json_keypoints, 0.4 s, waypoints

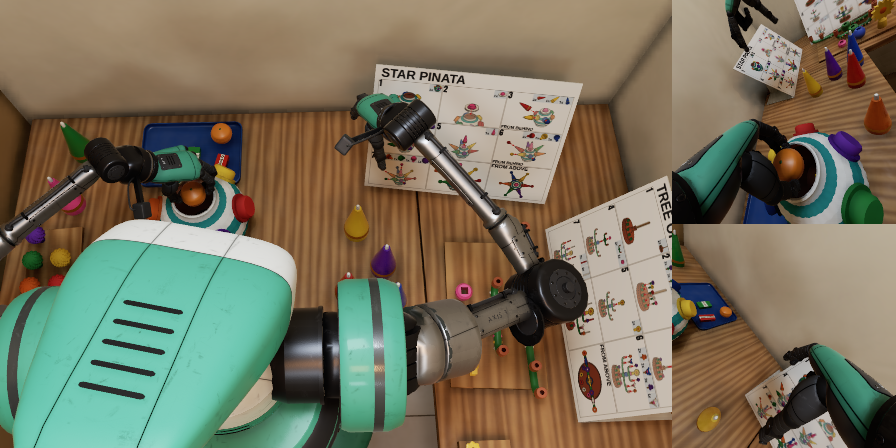R 462 -233 302, 0 -1 -100, 94 34 0, 96, tips 15 -12 123, 23 106 124, 6 106 125, -10 40 66, -21 39 60. L 405 116 206, 0 0 -100, -43 90 0, 43, tips 15 -16 125, 24 -73 126, 6 -74 125, -10 -42 56, -22 -42 51. Base. Camera -131 -160 1312, 38 0 -92, -2 -100 0
{"right": {"points": [462.3, -232.3, 422.5, 407.8, -252.6, 302.6, 516.9, -213.3, 302.4], "thumb": [15.1, -12.3, 123.0], "index": [23.2, 105.5, 124.3], "middle": [6.1, 106.3, 125.3], "ring": [-10.1, 40.0, 66.3], "little": [-21.5, 38.9, 59.8]}, "left": {"points": [405.4, 115.6, 325.8, 392.1, 143.9, 205.8, 418.8, 87.2, 205.8], "thumb": [15.2, -15.8, 124.5], "index": [23.7, -73.3, 125.7], "middle": [6.4, -73.6, 125.2], "ring": [-10.4, -41.9, 55.9], "little": [-22.0, -42.0, 51.1]}, "base": [0.0, 0.0, 0.000]}

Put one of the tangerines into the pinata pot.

{"right": {"points": [462.1, -232.3, 422.6, 407.7, -252.6, 302.6, 516.8, -213.3, 302.5], "thumb": [14.9, -12.0, 123.1], "index": [23.1, 105.7, 124.2], "middle": [6.2, 106.3, 125.3], "ring": [-10.1, 40.7, 65.9], "little": [-20.9, 38.9, 60.0]}, "left": {"points": [405.6, 115.0, 322.3, 391.5, 145.0, 202.3, 419.9, 84.9, 202.3], "thumb": [15.1, -14.3, 124.6], "index": [24.0, -74.8, 125.7], "middle": [6.5, -74.7, 125.4], "ring": [-10.6, -42.1, 55.8], "little": [-21.6, -42.0, 50.9]}}
